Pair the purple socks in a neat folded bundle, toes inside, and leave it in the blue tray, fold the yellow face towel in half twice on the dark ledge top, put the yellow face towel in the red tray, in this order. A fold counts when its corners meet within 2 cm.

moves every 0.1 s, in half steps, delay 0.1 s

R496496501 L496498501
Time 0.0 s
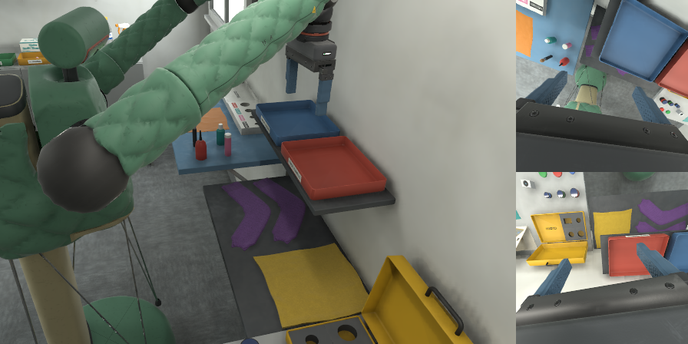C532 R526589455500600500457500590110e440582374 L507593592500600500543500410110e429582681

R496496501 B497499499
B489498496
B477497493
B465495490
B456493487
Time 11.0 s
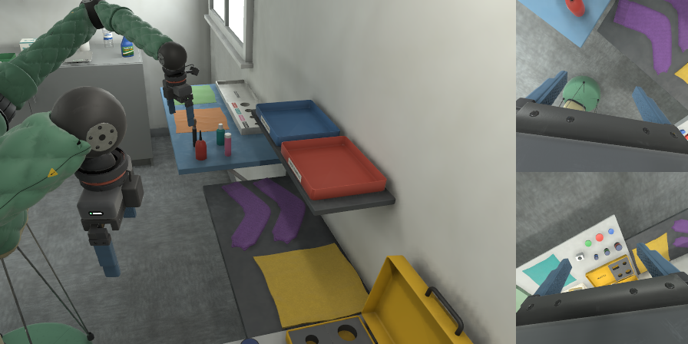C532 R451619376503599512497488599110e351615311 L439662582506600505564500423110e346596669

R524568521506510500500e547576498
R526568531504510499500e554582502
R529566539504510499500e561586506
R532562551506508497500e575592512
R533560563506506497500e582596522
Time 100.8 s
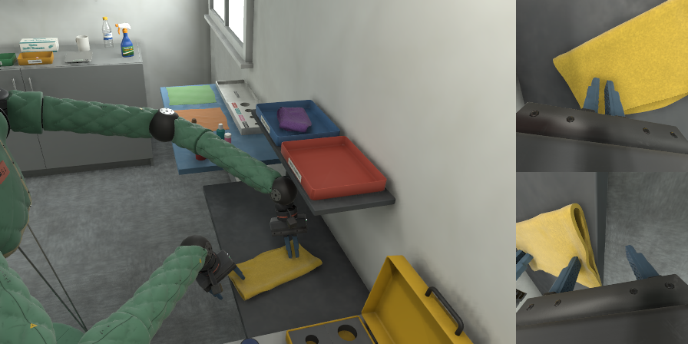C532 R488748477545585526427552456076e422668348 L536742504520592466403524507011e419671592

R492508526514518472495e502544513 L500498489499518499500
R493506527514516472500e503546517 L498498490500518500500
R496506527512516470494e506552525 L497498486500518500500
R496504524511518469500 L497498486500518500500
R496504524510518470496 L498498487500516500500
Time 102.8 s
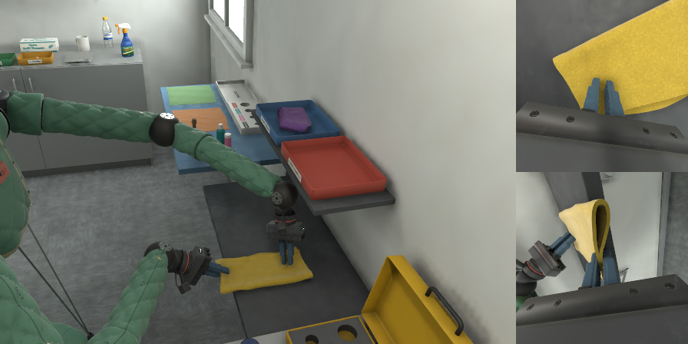C532 R484744487585547522454588488007e420688354 L530742497510592462409523534011e420674588

R514492494495488514500 L507498513501488499500e501502484
R524488490493482521500 L512496520500480500500e501504487
R530486487490478524500 L513498521500476500500e501506487
R532480484489476526500 L512498522501476499500e500502492
R538478478488476524500 L507498521499476499500e501498499
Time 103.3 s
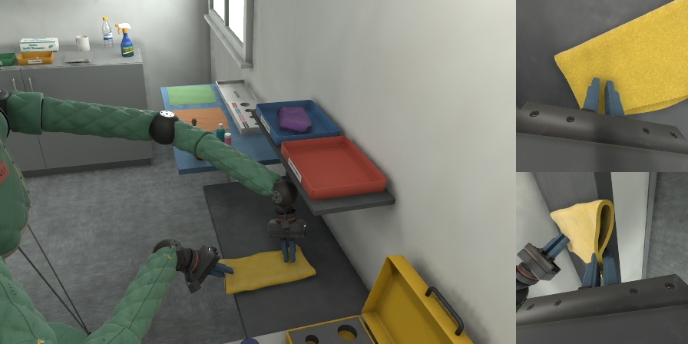C532 R487742485574560530445580478007e420679350 L533742500514592464405524522011e420672590

R530484484485474524500 L502498521499474499500e501498504
R520484486485474524500 L499498521500474500500e497504503
R518484484485474524500 L495496520500474500500e499504501
R518488481485474521500 L492498520500472500500
R518492481487470516500e513462507 L489498520501468499500
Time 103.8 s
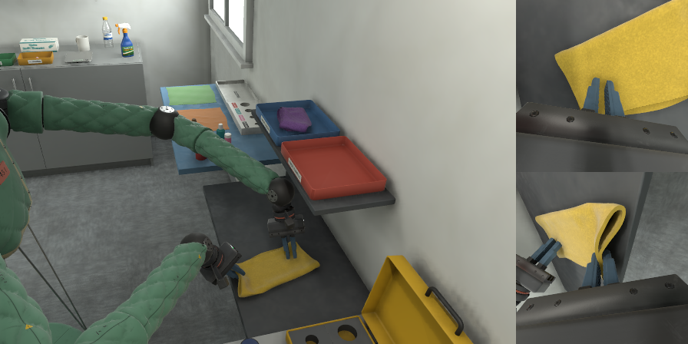C532 R495739480551578536436562455006e421664347 L534742504522592468403524500011e419670595

R521494479490466513500 L485498519501466499500
R520496477490464510500 L480498517500464500500
R520496477489462509500 L476498519500464500500
R518496479489462509500 L472498514500464500500
R517496480490464507500 L470498513500464500500e499492504
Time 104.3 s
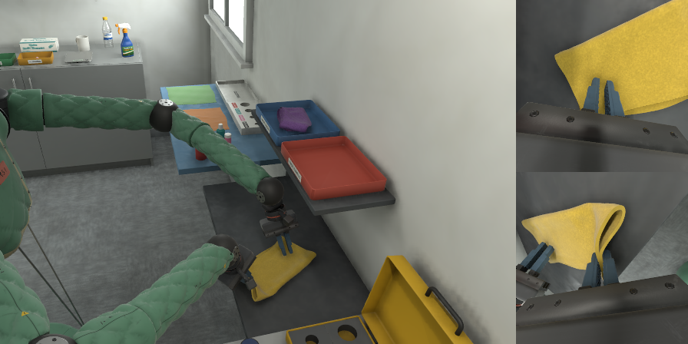C532 R500738475532586540445551434006e422656347 L531742509531592475407524474011e417666602

R517498483489464506500 L468498513500462500500e501492501
R517498483490462504500 L465498510500462500500e500492503
R517498483492462503500 L460500506500462500500
R518496484496462501500 L459498505500462500500
R517496488500462500500 L458498503501462501500
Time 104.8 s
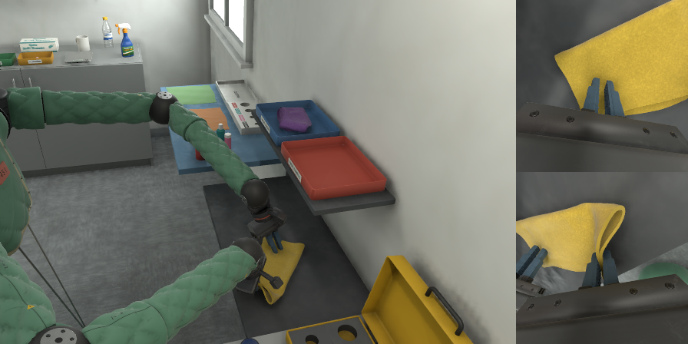C532 R506738469512591539471541414006e425655350 L522742512538592488423524442011e416661608

R515496490501462499500e519514524 L456498502500462503500
R515496490501462499500e520510525 L456500499499462501500
R517496494501462499500e524514532 L455498498500462500500
R516498496503462500500e526518534 L452498495500462500500
R514496500503462500500 L455498492500462500500
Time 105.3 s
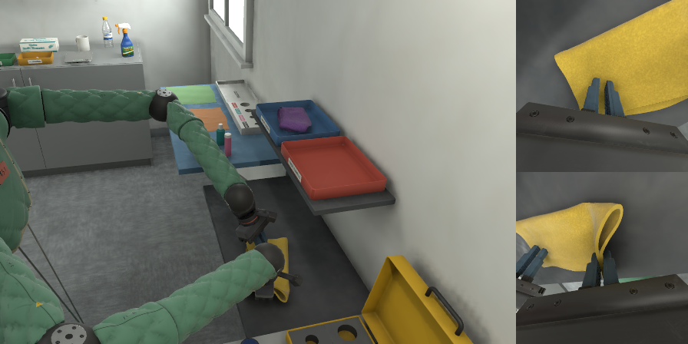C532 R511738466498591542503542409006e427657353 L512742512540592501447524419011e415660609

R511498500500466500500 L459502493500466500500
R509492506500474500500 L465494493501474501503
R497478520496486499500 L466474495501486501500e506490489
R488460538489496497500 L467454496504498499509
R479444553482502493500 L462452502511512494500
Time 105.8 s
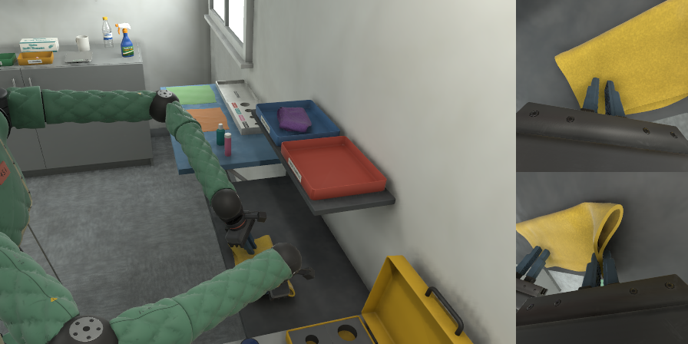C532 R514738466487590541525543413007e432658359 L503741510538592511469524408012e416659608

R478442560476502490500e539464555 L452470506520522494507
R479448558470502490500e545456563 L448480508524526493500
R482456555467500490500e548458574 L449482506524526490506
R482466555465500491500e548466583 L445490508524528490500
R485468555465500491500e545462586 L451478505524528490507
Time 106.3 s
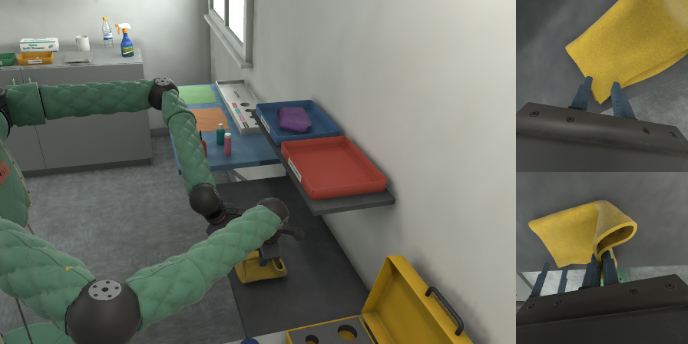C532 R510725480493597522526523406007e440647370 L492733511546587518458539418033e415649612

R481486554465500491500 L448488502525526491500
R481492554463498489500 L449490495527526490513
R482500550466500489500 L456496491524526490500
R484506548467500490500 L462502485524528490513e512480467
R488506538474500492500 L467506479525528491500
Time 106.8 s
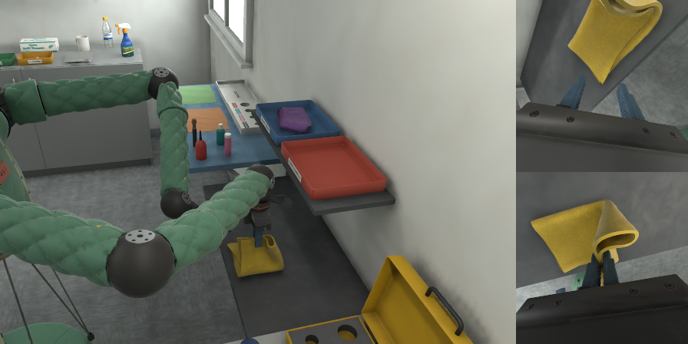C532 R506721495503599487527487405006e450638391 L478730511560576523444561444053e415640610

R488504530480498495500 L467506474525526491512
R493500513490500496500 L469510472524526490500
R494498506496500499500 L471508472521526490506
L474506478518520493500
L481504485514514494500
